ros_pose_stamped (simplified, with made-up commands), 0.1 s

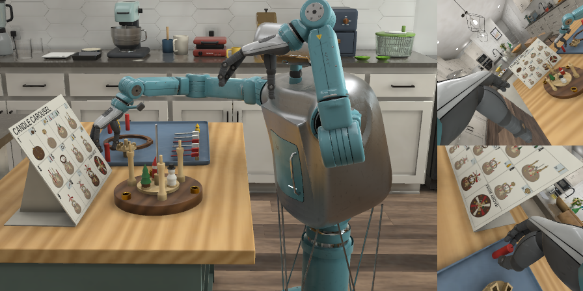R 677 -354 64, 0 0 -100, 98 18 0, 33, tips 15 23 124, 24 71 126, 6 71 125. L 420 316 381, 23 -11 -97, -87 42 -26, 96, tips 15 12 123, 21 -106 124, 4 -106 125. Base. Camera 875 1480 626, -30 -91 -30, -95 31 0
right_pose: {position: {x: 0.6765, y: -0.3536, z: 0.0637}, orientation: {x: -0.639, y: -0.769, z: 0.001, w: 0.000}}
right_gripper: {position: 0.0333}
right_thumb: {thumb_x: 0.0152, thumb_y: 0.0226, thumb_z: 0.1240}
right_index: {index_x: 0.0242, index_y: 0.0708, index_z: 0.1256}
right_middle: {middle_x: 0.0064, middle_y: 0.0709, middle_z: 0.1249}
left_pose: {position: {x: 0.4204, y: 0.3160, z: 0.3809}, orientation: {x: -0.529, y: 0.839, z: -0.111, w: 0.068}}
left_gripper: {position: 0.0960}
left_thumb: {thumb_x: 0.0151, thumb_y: 0.0120, thumb_z: 0.1231}
left_index: {index_x: 0.0212, index_y: -0.1056, index_z: 0.1242}
left_middle: {middle_x: 0.0041, middle_y: -0.1062, middle_z: 0.1253}
base: {forward: 0.0000, left: 0.0000, turn_left: 0.000}

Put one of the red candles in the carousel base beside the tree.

right_pose: {position: {x: 0.6766, y: -0.3536, z: 0.0641}, orientation: {x: -0.639, y: -0.769, z: 0.001, w: 0.000}}
right_gripper: {position: 0.0244}
right_thumb: {thumb_x: 0.0152, thumb_y: 0.0266, thumb_z: 0.1250}
right_index: {index_x: 0.0242, index_y: 0.0648, index_z: 0.1256}
right_middle: {middle_x: 0.0064, middle_y: 0.0670, middle_z: 0.1259}
left_pose: {position: {x: 0.4206, y: 0.3162, z: 0.3806}, orientation: {x: -0.529, y: 0.839, z: -0.110, w: 0.068}}
base: {forward: 0.0000, left: -0.0001, turn_left: 0.000}
